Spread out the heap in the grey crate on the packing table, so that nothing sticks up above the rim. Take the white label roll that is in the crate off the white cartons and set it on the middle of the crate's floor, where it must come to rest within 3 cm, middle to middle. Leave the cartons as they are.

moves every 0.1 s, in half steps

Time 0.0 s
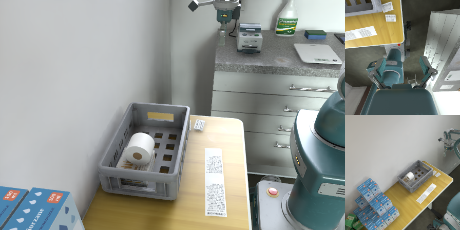C536 R536575444501600500521500598070

R502498500
R497498494
R487500485
R471506469
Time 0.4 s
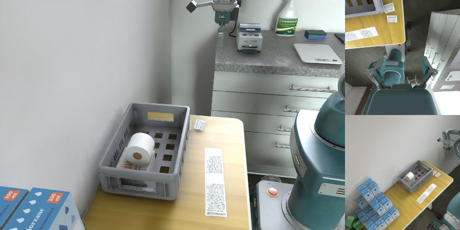C536 R534575442501600500521500598070

R456510452
R443514437500498500500
R434518428
R430520426498498502500
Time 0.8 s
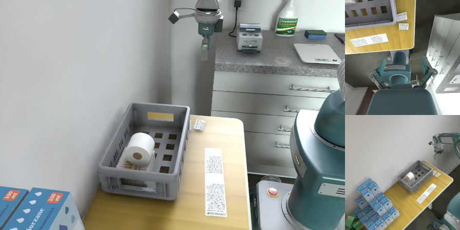C536 R521579427502600500520499598070

R428520423
R428520423500498502500
R430522424
R432524426498498502500
